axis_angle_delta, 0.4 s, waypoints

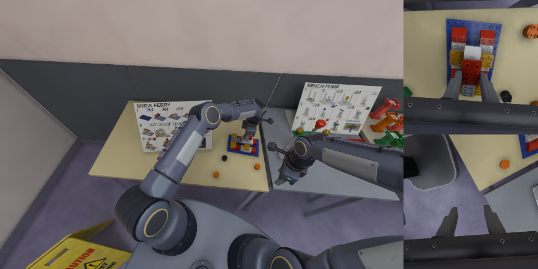R 362 -182 242, 0 0 -100, 99 -16 0, 46. L 623 -34 102, 0 0 -100, -99 -15 0, 31. Base. Camera 42 25 828, 55 21 -81, 35 -94 0

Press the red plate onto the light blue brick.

right position: -0.1 0.0 0.1; rotation: 0.06 0.00 1.00 0.3
left rotation: -0.88 -0.44 0.18 0.5; gripper: 4.1
base: 0.0 0.0 0.0
